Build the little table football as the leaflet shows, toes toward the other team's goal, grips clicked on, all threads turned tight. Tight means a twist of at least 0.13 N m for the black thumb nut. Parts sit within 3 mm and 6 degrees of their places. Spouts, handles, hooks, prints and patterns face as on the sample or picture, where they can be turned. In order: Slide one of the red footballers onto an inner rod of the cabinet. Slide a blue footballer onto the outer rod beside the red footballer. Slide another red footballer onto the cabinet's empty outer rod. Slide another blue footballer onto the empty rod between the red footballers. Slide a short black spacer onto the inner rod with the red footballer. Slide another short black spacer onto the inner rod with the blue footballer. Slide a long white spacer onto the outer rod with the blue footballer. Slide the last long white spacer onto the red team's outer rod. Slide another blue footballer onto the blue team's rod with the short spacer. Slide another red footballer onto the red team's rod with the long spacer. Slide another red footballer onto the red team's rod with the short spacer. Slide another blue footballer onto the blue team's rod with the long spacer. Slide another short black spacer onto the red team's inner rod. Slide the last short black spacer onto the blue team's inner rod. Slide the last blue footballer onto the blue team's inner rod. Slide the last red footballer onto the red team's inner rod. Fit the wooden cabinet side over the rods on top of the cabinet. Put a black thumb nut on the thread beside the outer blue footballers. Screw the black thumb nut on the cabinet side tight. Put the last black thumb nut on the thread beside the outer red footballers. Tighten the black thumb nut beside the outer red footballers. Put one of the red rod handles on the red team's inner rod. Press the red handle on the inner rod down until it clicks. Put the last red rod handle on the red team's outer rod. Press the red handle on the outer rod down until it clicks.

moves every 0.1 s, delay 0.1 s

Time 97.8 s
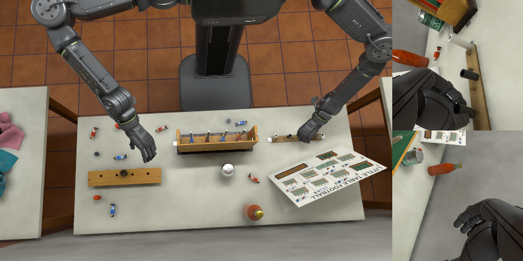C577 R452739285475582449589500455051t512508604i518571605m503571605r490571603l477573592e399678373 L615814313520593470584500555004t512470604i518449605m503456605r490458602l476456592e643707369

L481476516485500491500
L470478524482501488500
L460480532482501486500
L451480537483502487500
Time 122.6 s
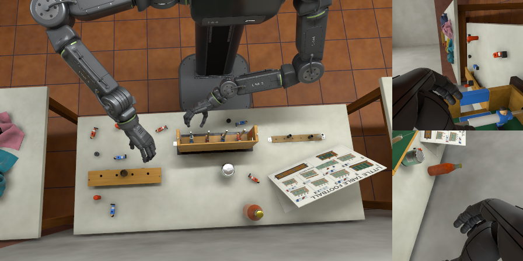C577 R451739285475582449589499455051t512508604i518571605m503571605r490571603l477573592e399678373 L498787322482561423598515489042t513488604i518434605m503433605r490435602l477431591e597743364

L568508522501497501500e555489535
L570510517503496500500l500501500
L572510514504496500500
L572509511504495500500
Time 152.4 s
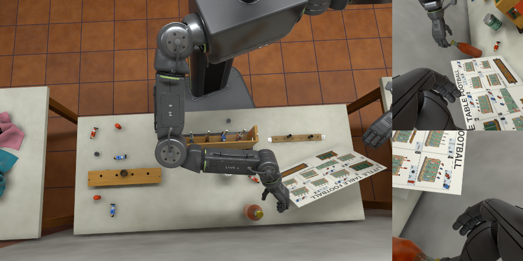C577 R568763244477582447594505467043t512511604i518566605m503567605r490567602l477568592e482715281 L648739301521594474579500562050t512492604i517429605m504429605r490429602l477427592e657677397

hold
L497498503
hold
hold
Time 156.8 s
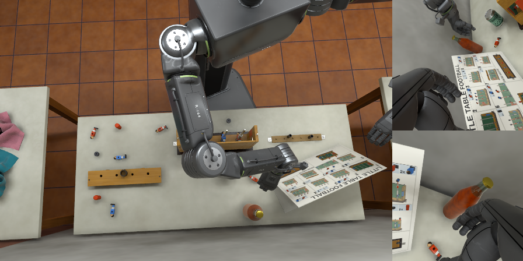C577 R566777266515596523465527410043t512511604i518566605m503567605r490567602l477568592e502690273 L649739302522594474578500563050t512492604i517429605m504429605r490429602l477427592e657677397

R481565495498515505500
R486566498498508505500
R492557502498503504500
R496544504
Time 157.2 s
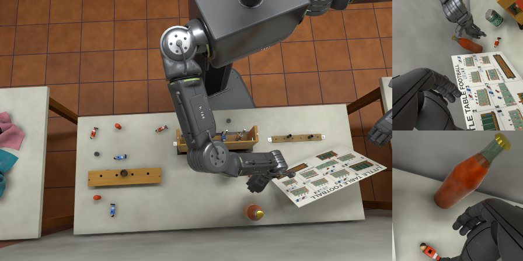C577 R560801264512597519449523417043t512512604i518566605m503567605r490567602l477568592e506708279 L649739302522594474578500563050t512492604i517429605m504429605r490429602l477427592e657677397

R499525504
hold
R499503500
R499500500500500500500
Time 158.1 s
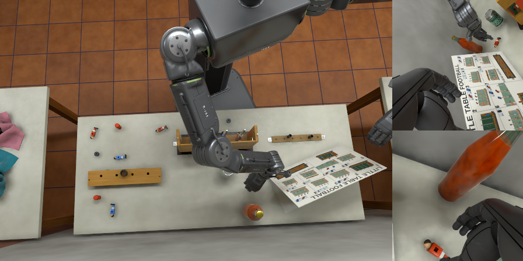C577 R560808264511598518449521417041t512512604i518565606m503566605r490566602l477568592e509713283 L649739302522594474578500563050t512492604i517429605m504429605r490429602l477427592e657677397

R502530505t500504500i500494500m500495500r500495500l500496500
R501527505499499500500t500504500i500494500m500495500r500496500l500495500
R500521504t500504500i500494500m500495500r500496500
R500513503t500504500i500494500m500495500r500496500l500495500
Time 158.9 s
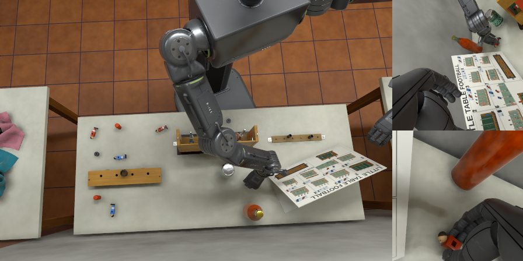C577 R562821266510598518450520416015t513524605i518550606m504552605r490554602l477555592e513723292 L649739302522594474578500563050t512492604i517429605m504429605r490429602l477427592e657677397

Rt500500499i500499500m500495500r500496500l500494500
Rt500503499i500496499m500499500r500495500l500493500
Rt501511497i499493498m500499499r500491500l500494500
Rt502519495i499490496m500498498
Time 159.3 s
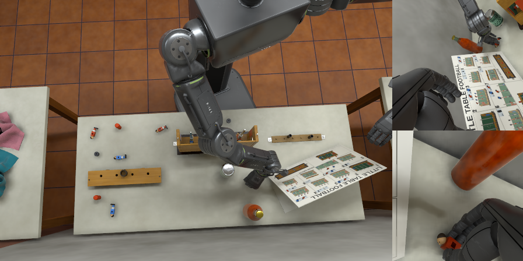C577 R562821266510598518450520416012t512524605i518548606m503549606r490549602l476547592e513723292 L649739302522594474578500563050t512492604i517429605m504429605r490429602l477427592e657677397

Rt502522492i499488495m500495497
hold
Ri499486495r500497498l501499500
R499496500t501520493r501496498
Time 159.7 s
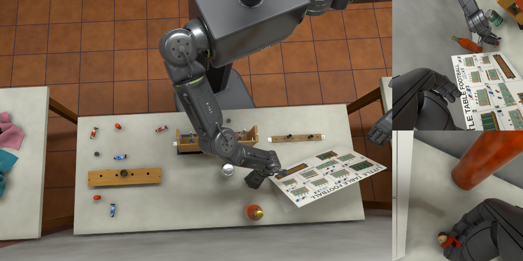C577 R562821266510598518450520416009t513527604i518548606m503549605r489545603l476545592e513723291 L649739302522594474578500563050t512492604i517429605m504429605r490429602l477427592e657677397

R499491500
R502480502500496500500
R506468505501488500500i499485494r500498499
R512459510501481500500e491470477
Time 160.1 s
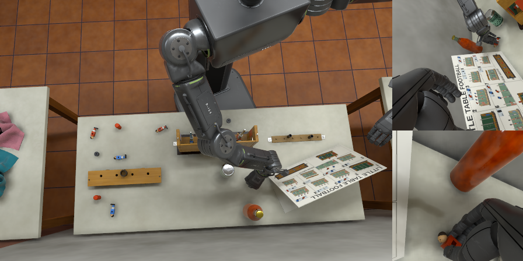C577 R562819266510598518451520415009t513527604i517549607m503549605r490544602l477544592e512722290 L649739302522594474578500563050t512492604i517429605m504429605r490429602l477427592e657677397

R517456514502476500500e495468479
R520457517501475500500e500469483
R522460517501474500500e503472487
R524462518501474500500
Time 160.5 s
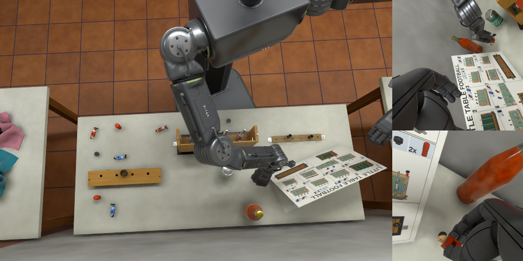C577 R567805270505598521472521406009t513527604i517549606m503549605r489544602l477544592e510712283 L649739302522594474578500563050t512492604i517429605m504429605r490429602l477427592e657677397

R525464518501474500500t500519493
R525465517501475500500
R525466516501475500500
R525468515501475500500
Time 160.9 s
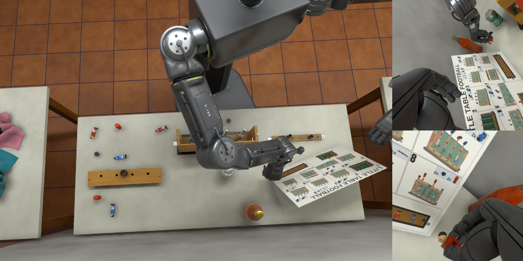C577 R575793276499598522501522402009t513527604i517549606m503549605r489544602l477544592e512704280 L649739302522594474578500563050t512492604i517429605m504429605r490429602l477427592e657677397

R524469515501474500500e511478498
R523471514500474500500
R523472513500475500500e507486500
R522473512500475500500t499519494m500496499r501497499e504492500
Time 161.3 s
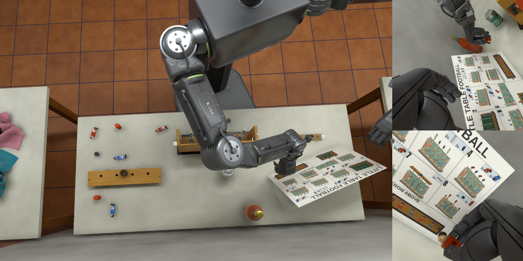C577 R583783281492597521529523407009t513527604i517549606m503549605r489545602l477544592e515697279 L649739302522594474578500563050t512492604i517429605m504429605r490429602l477427592e657677397

R522474511500475499500
R521476509500475499500
R521477508500475499500
R520478507500475500500
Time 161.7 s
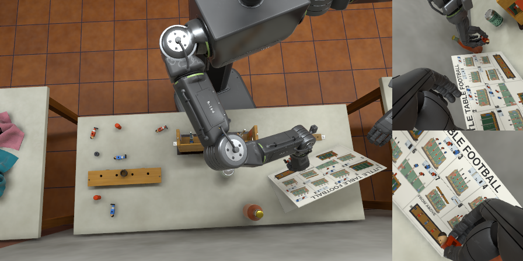C577 R592774284486597517557522421009t512527605i517548606m503549605r490545602l477544592e517692279 L649739302522594474578500563050t512492604i517429605m504429605r490429602l477427592e657677397

R519479506500474500500
R517480505500474499500
R517481504500475499500e506489502
R516482502500475499500e506489502
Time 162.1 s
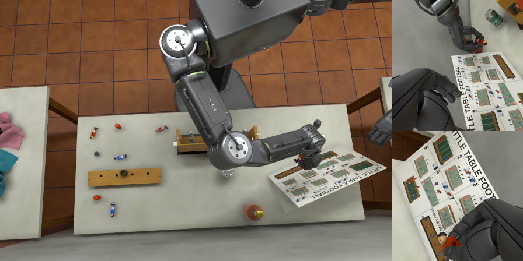C577 R597768286482597513576522439009t512527605i517548606m503549605r490545602l477544592e519690279 L649739302522594474578500563050t512492604i517429605m504429605r490429602l477427592e657677397

R515483501500475499500e508491503
R514485500500475499500
R513485499500475499500t499519493m501496498
R511488498500475499500
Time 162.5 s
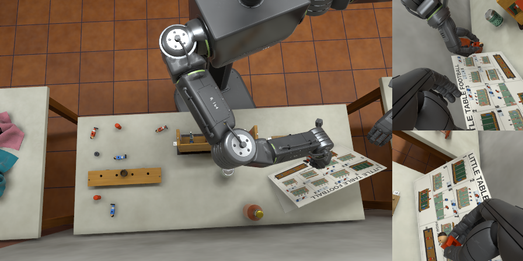C577 R604762286479598507591522466009t512527605i517548606m503549605r490545602l477544592e521686280 L649739302522594474578500563050t512492604i517429605m504429605r490429602l477427592e657676397

R510489497500474498500
R508490496500474498500
R507491495500474498500
R505494496501477498500
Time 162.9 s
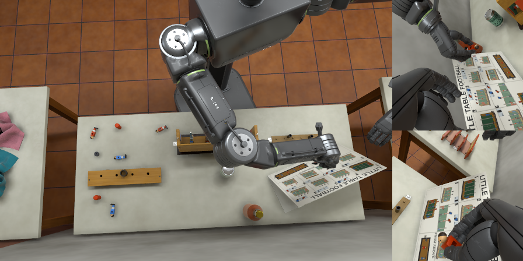C577 R607758285480598501598520494009t512527605i517548606m504549605r490545602l477544592e522688281 L649739302522594474578500563050t512492604i517429605m504429605r490429602l477427592e657676397

R503496497501481498500
R500497498500487499500
R499499499
hold
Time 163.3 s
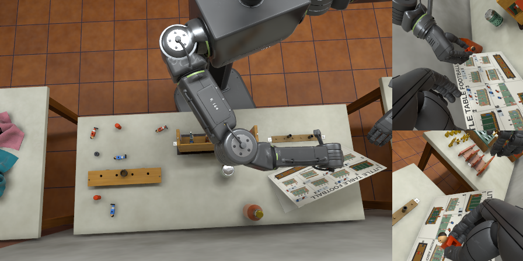C577 R609757283481598498597519514009t512527605i517548606m504549605r490545602l477544592e522690281 L649739302522594474578500563050t512492604i517429605m504429605r490429602l477427592e657676397

hold
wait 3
R498498501
hold
hold
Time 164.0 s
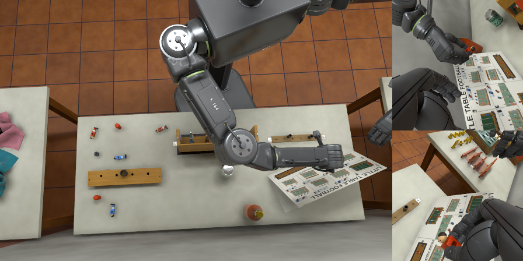C577 R609757283481598497597519515009t512527605i517548606m504549605r490545602l477544592e522690281 L649739302522594474578500563050t512492604i517429605m504429605r490429602l477427592e657676397

R498499501
hold
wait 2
B495496500
B487488499
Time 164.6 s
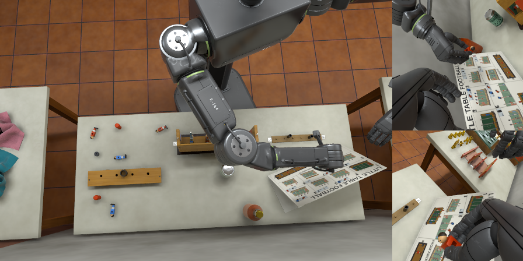C577 R609757283481598497597519515009t512527605i517548606m504549605r490545602l477544592e522690281 L649739302522594474578500563050t512492604i517429605m504429605r490429602l477427592e657676397

B477479499
B469472499
B462466499
B456460499
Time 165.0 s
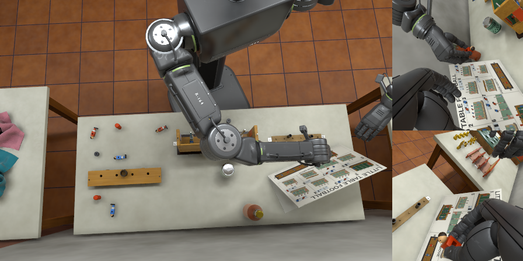C577 R593757290481598497597519515009t512527605i517548606m504549605r490545602l477544592e506690288 L634739308522594474578500562050t512492604i517429605m504429605r490429602l477427592e642676404

B452456498
B450455498
Rt498519493m500497499r500496498 B450455498
B452457499
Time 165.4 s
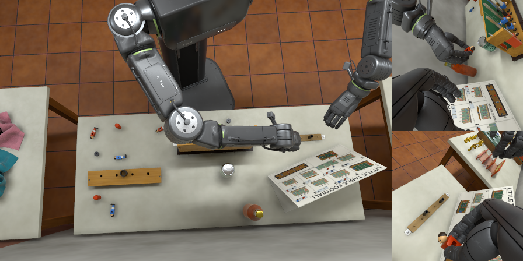C577 R567757301481598497597519514009t512527605i517548606m504549605r490545602l477544592e481690299 L608739319521594474578500562050t512492604i517429605m504429605r490429602l477427592e617676414

B456460499
B461465499
B468471499
B477479499
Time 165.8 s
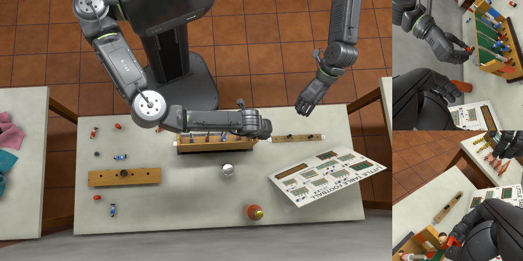C577 R546757310481598497597519514009t512527605i517548606m503549606r489545602l477544592e461690309 L587739328522594473579499562050t512492604i517429605m504429605r490429602l477427592e597676423

B486487499
hold
hold
hold
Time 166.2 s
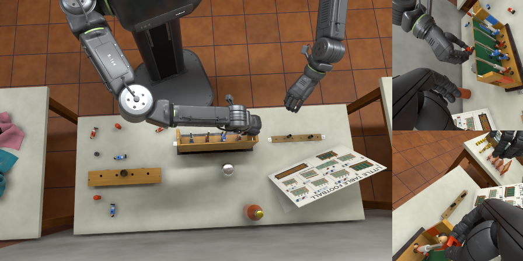C577 R542757312481598497597519514009t512527605i517548606m503549606r489545602l477544592e456690311 L583739330521594474579499562050t512492604i517429605m504429605r490429602l477427592e592676425

hold
hold
hold
hold
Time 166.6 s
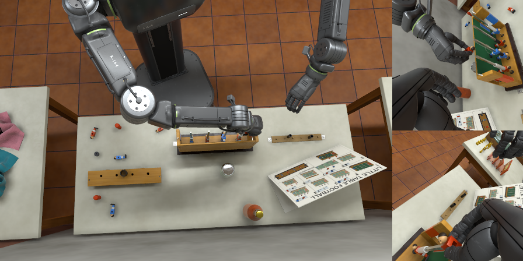C577 R542757312481598497597519514009t512527605i517548606m503549606r489545602l477544592e456690311 L583739330521594473579500562050t512492604i517429605m504429605r490429602l477427592e592676425

hold
hold
R499501500
R499503500500501499500
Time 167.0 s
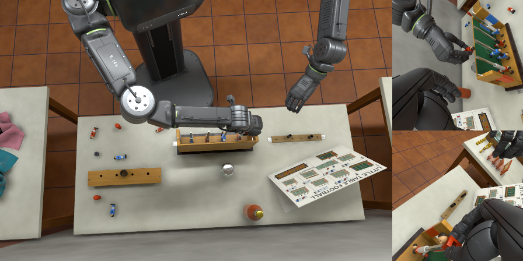C577 R543757312481598497597519514009t512527605i517548606m503549606r489545602l477544592e456690311 L583739330521594474579500562050t512492604i517429605m504429605r490429602l477427592e592676425

R499505499500502499500
R500506499501503498500
R501506499
R501506499501503498500
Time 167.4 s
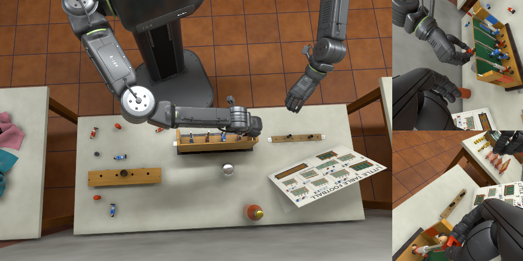C577 R543759311482598498598518512009t512527605i517548606m503549606r489545602l477544592e456691311 L583739330521594473579500562050t512492604i517429605m504429605r490429602l477427592e592676425

R500506499
R500506499500503498500
R500506499
R500505500
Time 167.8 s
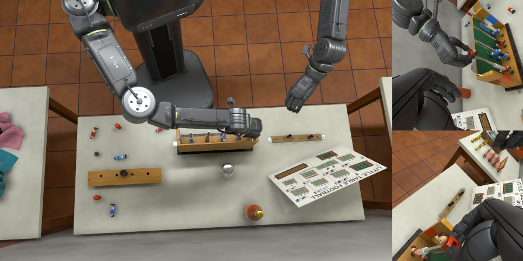C577 R543761311484599499598516509009t512527605i517548606m503549606r489545602l477544592e456693311 L583739330521594474579500562050t512492604i517429605m504429605r490429602l477427592e592676425

R499505501
R499505501
R498505501e501510503
R498504501e500511503
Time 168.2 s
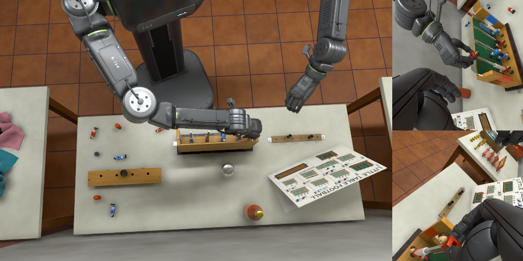C577 R544763310484599499598516509009t512527605i517548606m503549606r489545602l477544592e456694312 L583739330521594473579500562050t512492604i517429605m504429605r490429602l477427592e592676425

R498504501e500511503
R499504501
R499504500
hold
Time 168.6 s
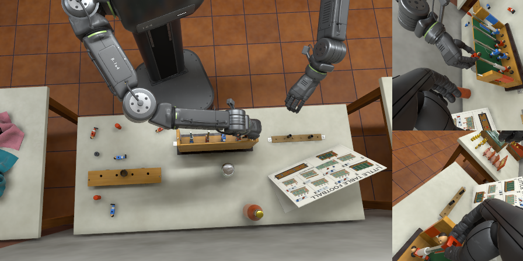C577 R544765310484599499598516509009t512527605i517548606m503549606r489545602l477544592e456698313 L583739330521594474579500562050t512492604i517429605m504429605r490429602l477427592e592676425

hold
hold
R498503501495499498500t499517494i500486495m500497499r501495498
R497507502490498495500t499515495i501488495m500498499
R497509503484498492500t499514495
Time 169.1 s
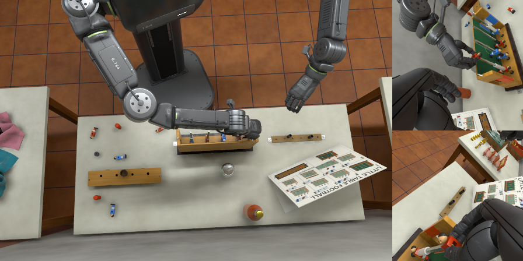C577 R544766310485599498598515509010t512527605i517548606m503549606r489545602l477544592e456698313 L583739330521594473579500562050t512492604i517429605m504429605r490429602l477427592e592676425

R496509504481497490500t499513496i500490496m500499499r501496498
R496509504479496489500t499513496i499491497
R496509505478496489500t499512496i498492497
R496509505477496489500r500499499
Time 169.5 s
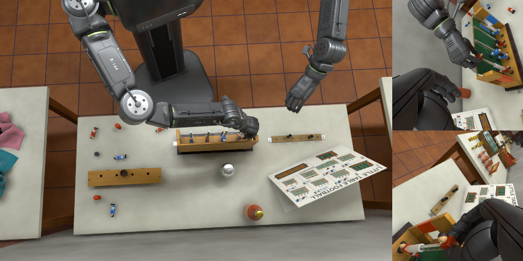C577 R543769311496597475599506510010t511526605i519548606m503550605r490542601l477544592e452698311 L583739330521594473579500562050t512492604i517429605m504429605r490429602l477427592e592676425

R497509504477496489500t501511497m500497499r500501501
R497510503477496489500r500502501
R497511503477496489500
R497510503477496489500t502511497
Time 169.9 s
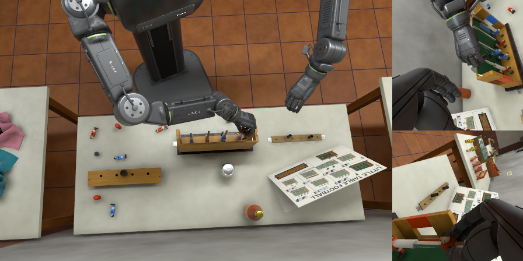C577 R543772311508589454599498513010t510526604i518548606m503550606r490542601l477544592e449704311 L583739330521594473579500562050t512492604i517429605m504429605r490429602l477427592e592676425

R497511503477496489500e491530511
R497514502478496489500e493529513
R497519502481497491500t503511497
R498529501487498494500
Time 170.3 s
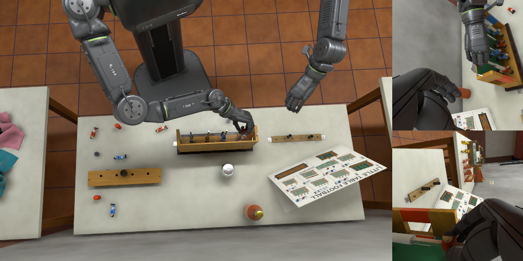C577 R543775311521573434598490519010t510526604i518548606m503550606r490543601l477544592e446714314 L583739330521594473579500562050t512492604i517429605m504429605r490429602l477427592e592676425

R498536501
R498532501497499498500
R498522501
R499511501
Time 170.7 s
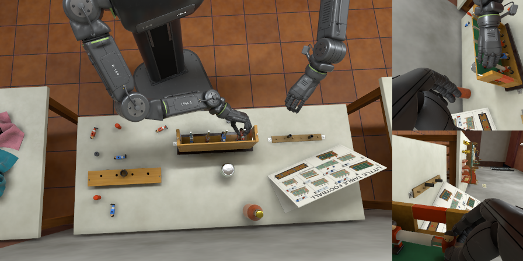C577 R543785311526564427597487522010t511526604i518548606m503549605r490543601l477544592e445723320 L583739330521594474579500562050t512492604i517429605m504429605r490429602l477427592e592676425

R499504500500500500500m500499500l500498499
hold
hold
hold
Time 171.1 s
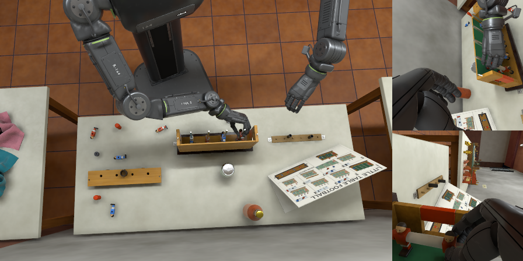C577 R543787311526563427596487523010t511526604i518548606m503549605r490543601l477543591e446725322 L583739330521594473579500562050t512492604i517429605m504429605r490429602l477427592e592676425

R499500500501500500500t502505499i500496499m500499500l501500500
R499500500502500500500t501500500i500501500m500501500l500501500
Rt500499500r500501500
Rt500499500i500502500m500502500r500502500l500502500
Rt500498500i500502500m500502500r500503500l500503500
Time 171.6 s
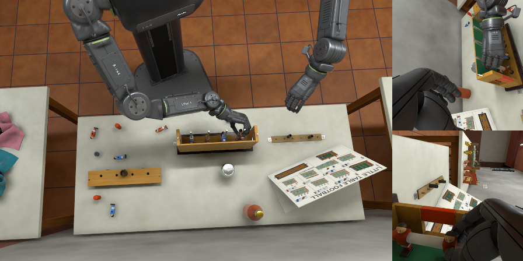C577 R543788311526564428596487523012t510525605i518549606m503550606r490543601l477544592e445725322 L583739330521594474579500562050t512492604i517429605m504429605r490429602l477427592e592676425

R498498501t500497500i500503500m500503500r500504500l500503500
R498495506t501492500i500510500m500508500r500511500l500512500
R498491512500499499500t502489500i500514500m500513500r500515501l499518500
R498486520i500513500m500512500l499515501e500495496
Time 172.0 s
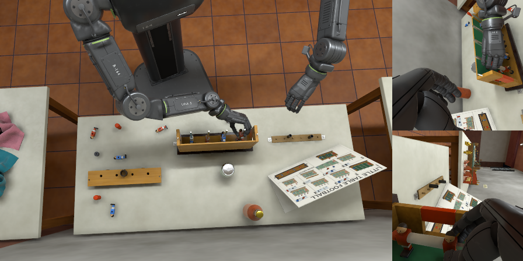C577 R543787312526565428596486523020t511521605i518553606m503554606r490549601l477549592e445725322 L583739330521594474579500562050t512492604i517429605m504429605r490429602l477427592e592676425

R498483526t501496500i500507499r500511500l500512500
R498488529497502501500r500507500
R499500529495504501500
R499522522495506501500
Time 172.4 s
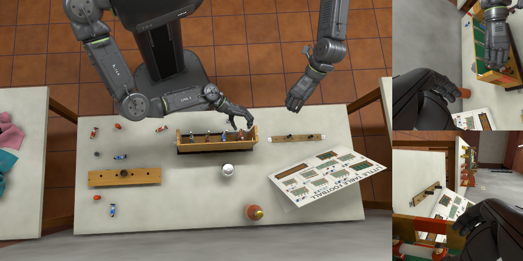C577 R543783319527564428596486523040t512513605i518565605m503566606r490564602l476567592e445724321 L583739330521594474579500562050t512492604i517429605m504429605r490429602l477427592e592676425

R499539511497506500500
R498542500500505500500e503527530
R497534493503503499500e498522523
R497520493e496514514
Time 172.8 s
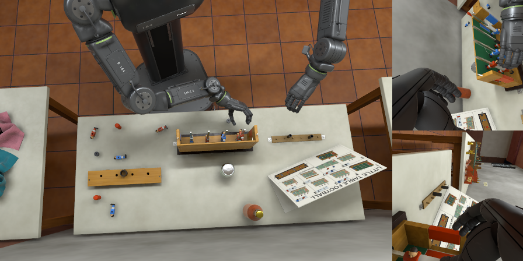C577 R543794323521561424598488517040t512513605i518565605m503566606r490566602l477568592e448733331 L583739330521594473579500562050t512492604i517429605m504429605r490429602l477427592e592676425

Re497507507
R498502499
hold
hold
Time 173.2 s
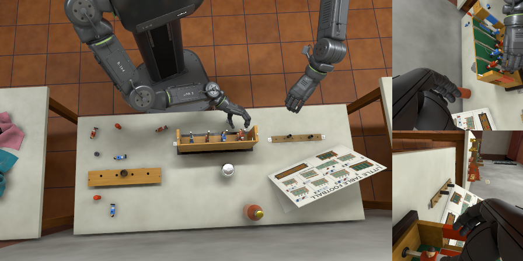C577 R542798322521563425598486516040t512513605i518565605m503566606r490566602l477568592e447735333 L583739330521594473579500562050t512492604i517429605m504429605r490429602l477427592e592676425

hold
hold
hold
R500499500
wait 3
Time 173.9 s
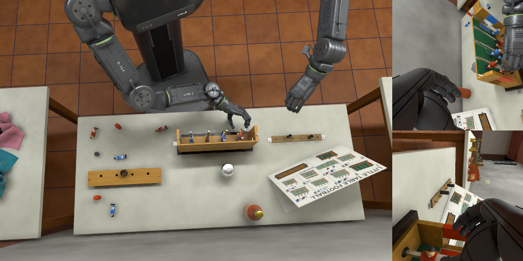C577 R542798322521563425598487516040t512513605i518565605m503566606r490566602l477568592e447735333 L583739330521594473579500562050t512492604i517429605m504429605r490429602l477427592e592676425

hold
R499501498t501504499i500499500m501499499r500498500l500497500
R499503495t501508499i500497500m501497499
R498505492t500502500i500499500m500499500r500498500
R498507490t500505500i500497500m500498500
R499508489t500498500i500499500e500504506
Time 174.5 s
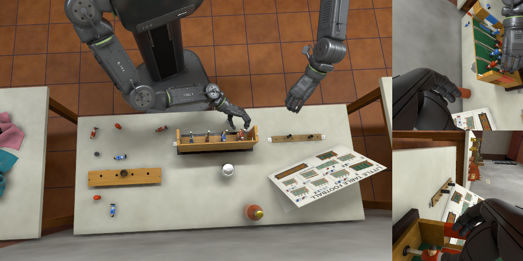C577 R542799320521563425598487516033t513518604i518564605m504564605r490564602l477565592e447735333 L583739330521594473579500562050t512492604i517429605m504429605r490429602l477427592e592676425

R499508488t500498500e500506508
R499508489e500506509
R499508488e501505508
R500508488e503505508
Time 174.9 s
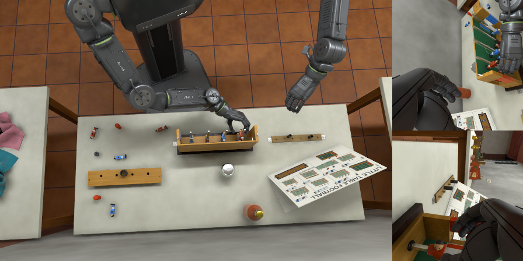C577 R542802316521563425598487516034t513516604i518562605m503563605r490563602l477565592e447737336 L583739330521594473579500562050t512492604i517429605m504429605r490429602l477427592e592676425

R500508488e503504508
R499507490e503504508
R499505493e502503507
R499503496
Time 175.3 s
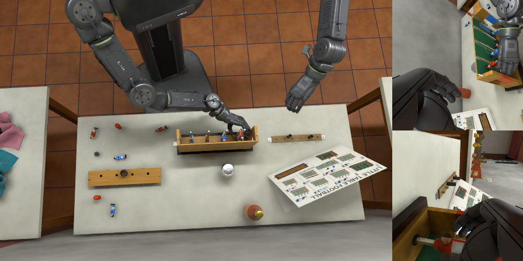C577 R543805312521563425598487516034t513516604i518562605m503563605r490563602l477565592e448738338 L583739330521594474579500562050t512492604i517429605m504429605r490429602l477427592e592676425

hold
hold
hold
Rt500502500i500498500m500498500r500497500l500497500
Rt500504500i500495500m500496500r500495500l500495500
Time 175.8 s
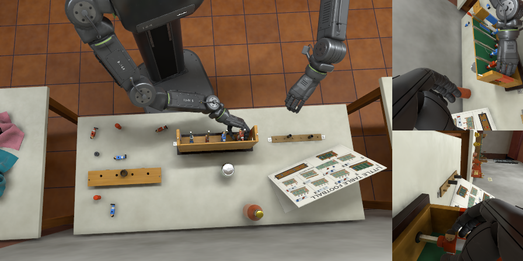C577 R543805311521563425598486516034t513516604i518562605m503562605r490563602l477565592e448738339 L583739330521594473579500562050t512492604i517429605m504429605r490429602l477427592e592676425

Rt500504500m500496500r500495500
Rt500504500i500495500m500496500r500495500l500495500
Rt500504500i500495500m500496500r500495500l500495500
Ri500495500m500496500r500495500l500495500
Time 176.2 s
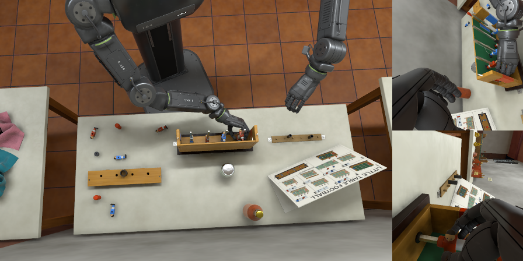C577 R543805311521563425598487516025t513520604i518557605m504558605r490558602l477560592e448738339 L583739330521594474579500562050t512492604i517429605m504429605r490429602l477427592e592676425

Rt500504500i500495500m500496500r500495500l500494500
Rt500504500i500495500m500496500r500495500l500494500
Rt500504500i500495500m500496500r500495500l501500500
Rt500504500i500495500m500496500r500495500l500502500
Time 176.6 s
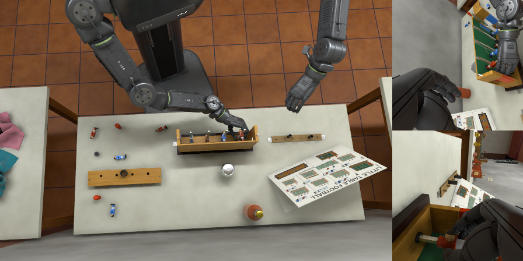C577 R543805311521563425598487516014t513525604i518551605m504553605r490551602l476552592e448738339 L583739330521594474579500562050t512492604i517429605m504429605r490429602l477427592e592676425

Rt500502500i500499500m500496500r500495500
R498499500t500501500i500498499m500499500r500496500l500499500
Rt500506498i499495498l500499500
Rt501511497i499492498m500498499
